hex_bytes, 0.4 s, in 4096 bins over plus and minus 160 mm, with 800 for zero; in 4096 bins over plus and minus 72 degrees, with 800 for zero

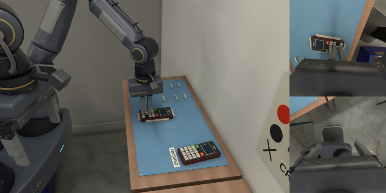R -223 316 328, 0 100 0, -17 0 -99, 110. L -8 488 638, 0 100 0, -98 0 -21, 9. Base. Camera 533, -2 56 83, 100 3 0

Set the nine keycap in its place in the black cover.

80080080080080080000083680982F7FB803858F04800800800
